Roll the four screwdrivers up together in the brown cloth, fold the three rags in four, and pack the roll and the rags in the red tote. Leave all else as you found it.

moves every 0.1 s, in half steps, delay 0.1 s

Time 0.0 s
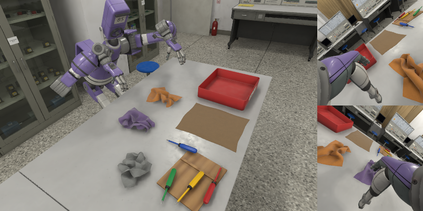C536 R432651504500600500577500437096t515488623i521606624m504606625r487607622e356643491 L515640559500600500423500563096t515512623i521394624m504394625r488393622e513622642

hold
B500499501
B501497502
B502494504
B502490507
B503487509
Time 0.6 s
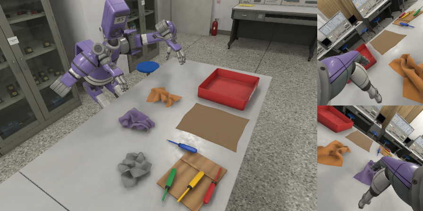C536 R433651503500600500578500437096t515488623i521606624m504606625r487607622e356643490 L515640559500600500422500563096t515512623i521394624m504394625r488393622e512622642

B504484512
B505480514
B505477516
B506475517
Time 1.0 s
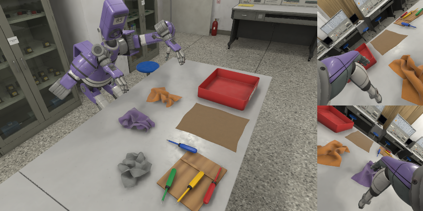C536 R434651498500600500580500440096t515488623i521606624m504606625r487607622e357643483 L514640557500600500420500560096t515512623i521394624m504394625r488393622e508622640

B507473519
B507470521
B508468523
B508466524
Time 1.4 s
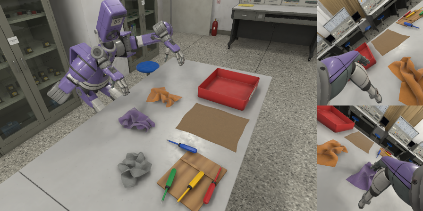C536 R435651491500600500583500444096t515488623i521606624m504606625r487607622e360643471 L513640554500600500417500556096t515512623i521394624m504394625r488393622e502622636

B509464525
B510462527
B510461528
B510461528
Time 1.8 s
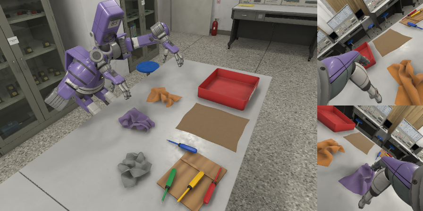C536 R438651481500600500587500450096t515488623i521606624m504606625r487607622e364643456 L511640549500600500413500550096t515512623i521394624m504394625r488393622e494622630

B510460528
B510460529
B511458530
B511459529
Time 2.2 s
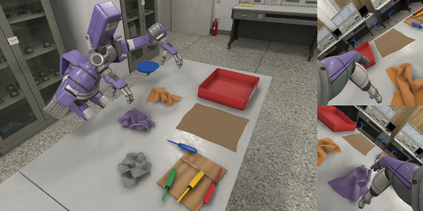C536 R442651470500600500591500458096t515488623i521606624m504606625r487607622e371643439 L509640544500600500409500542096t515512623i521394624m504394625r488393622e486622624

B511459529
B510460528
B510460528
B509462527
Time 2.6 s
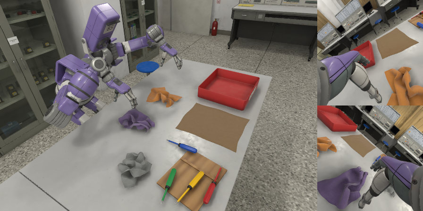C536 R448651459500600500594500466096t515488623i521606624m504606625r487607622e379643422 L508640539500600500406500534096t515512623i521394624m504394625r488393622e478622616

B509463526
B509465525
B509467524
B508469522
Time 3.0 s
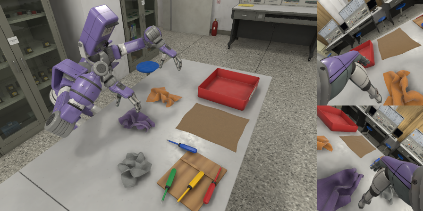C536 R454651449500600500596500474096t515488623i521606624m504606625r487607622e390643405 L507640533500600500404500526096t515512623i521394624m504394625r488393622e471622607

B507471520
B506474518
B506476517
B505480515
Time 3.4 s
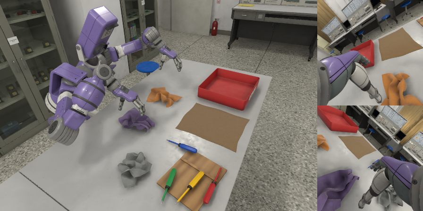C536 R458651442500600500598500479096t515488623i521606624m504606625r487607622e396643395 L507640529500600500402500521096t515512623i521394624m504394625r488393622e466622601

B504482513
B503485510
B503488508
B502492506
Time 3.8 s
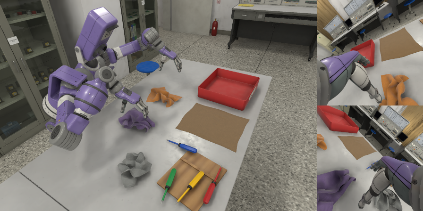C536 R461651438500600500598500482096t515488623i521606624m504606625r487607622e400643390 L507640527500600500402500518096t515512623i521394624m504394625r488393622e464622598

B501495504
hold
hold
hold
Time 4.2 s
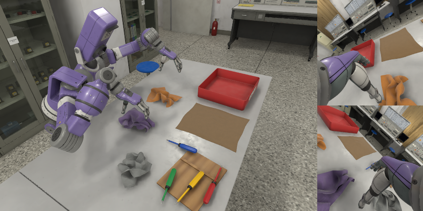C536 R462651437500600500599500484096t515488623i521606624m504606625r487607622e402643388 L507640526500600500401500517096t515512623i521394624m504394625r488393622e463622597

hold
hold
R504502490t500501500i500499500m500499500r500499500
R513504481500502500500t500506501i500494501m500493500r500493500
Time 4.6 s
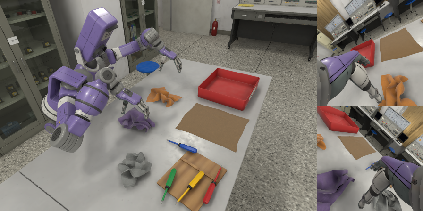C536 R462651437500600500599500484096t515488623i521606624m504606625r487607622e402643388 L507640526500600500401500517096t515512623i521394624m504394625r488393622e463622597

R524506465500504500500t500511501i500489501m500488500r500488500
R532508452500506500500t500515501i500486501m500488500r500488500
R541510436500506500500t500513500i500488500m500488500r500488500
R546510426500508500500t500512500i500489500m500488500r500488500
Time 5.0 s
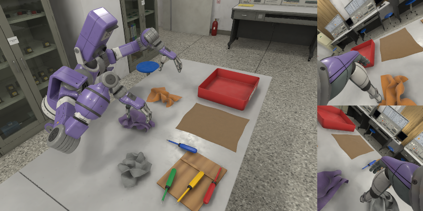C536 R469653427500600500598500480072t515504624i521590626m504592625r488592622e398643387 L507640526500600500401500517096t515512623i521394624m504394625r488393622e463622597

R550512418500508500500t500511500i500489500m500488500r500488500
R552512419500508498500t500506500i500495500m500495500r500495500
R552514421500508498500t500504500i500495500m500495500r500495500
R550512422498508500500t500501500i500498500m500499500
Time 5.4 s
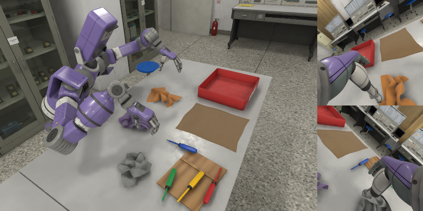C536 R479655410500600501597500475053t515513624i521581626m504582625r488582622e397644387 L507640526500600500401500517096t515512623i521394624m504394625r488393622e463622597

R552512421498508500500t500510499i500493499m500496499
R552512421498508498500t500501500i500499500m500499500
R550516424500508498500t500508499i500495499m500496499
R544518430500508500500t500496500i500503500m500500501
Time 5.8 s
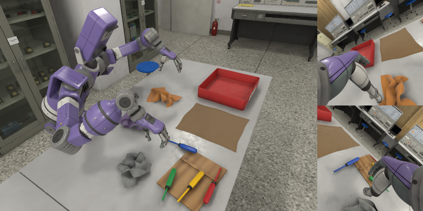C536 R488657396500600500595500470045t515518624i521577625m504579625r488579622e401646389 L507640526500600500401500517096t515512623i521394624m504394625r488393622e463622597

R539520440
R532522452498504498500
R530526459498504498500
R528530461
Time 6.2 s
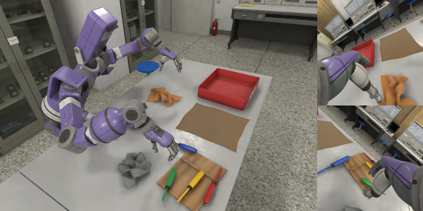C536 R497663383500600501594500466049t515515624i521579625m504579626r488579622e407648391 L507640526500600500401500517096t515512623i521394624m504394625r488393622e463622597

R526532461498504500500
R524530465
R519524473
R515516481500502498500
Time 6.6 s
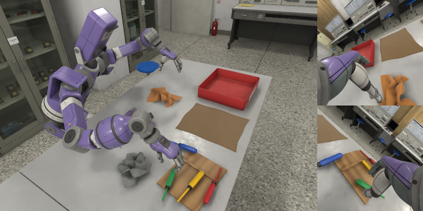C536 R501668376499600500594501465049t515515624i521579625m504579626r488579622e410649392 L507640526500600500401500517096t515512623i521394624m504394625r488393622e463622597

R509508488
hold
hold
hold
R500510500
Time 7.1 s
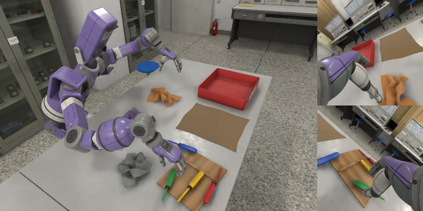C536 R503670374500600500593500464049t515515624i521579625m504579626r488579622e412650393 L507640526500600500401500517096t515512623i521394624m504394625r488393622e463622597

R500520498
R500532498
R498538498e488510497
R500542498500498500500e488508497
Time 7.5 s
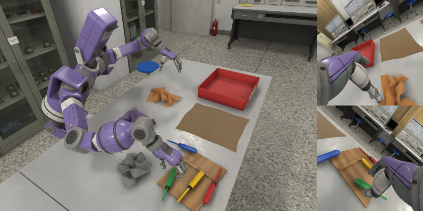C536 R503676374500600500593500464049t515515624i521579625m504579626r488579622e410652393 L507640526500600500401500517096t515512623i521394624m504394625r488393622e463622597

R500542498
R500536500
R500528500
R500514500
